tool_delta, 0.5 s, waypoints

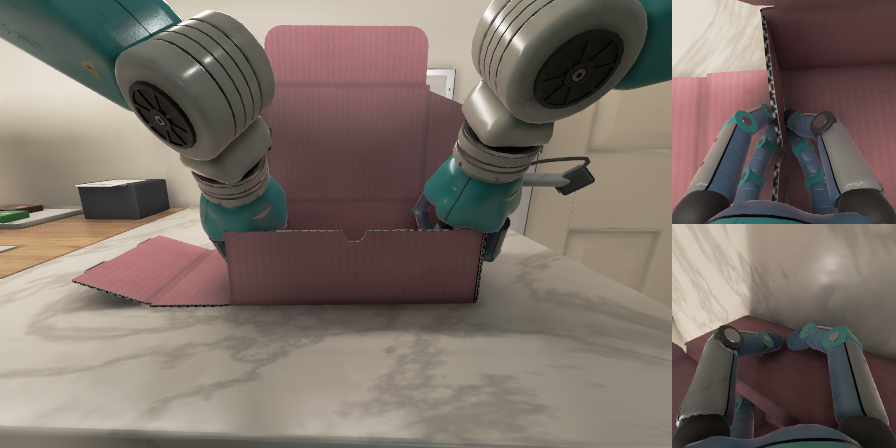R 130 114 323, 0 81 58, -72 41 -57, 12, tips 0 -12 119, 13 0 118, 0 13 119, -14 0 120. L -95 125 336, -5 76 65, 75 -40 53, 0, tips 0 6 123, 9 0 124, 0 -7 123, -8 0 123. Base. Head 6 15. Camera 145, 0 26 97, 100 0 0

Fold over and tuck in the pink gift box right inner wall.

R501502504501500500489t500504498i490500496m500491496r511500494 L500500502500499501500t500486491i477500485m500521485r519500488 B501500500
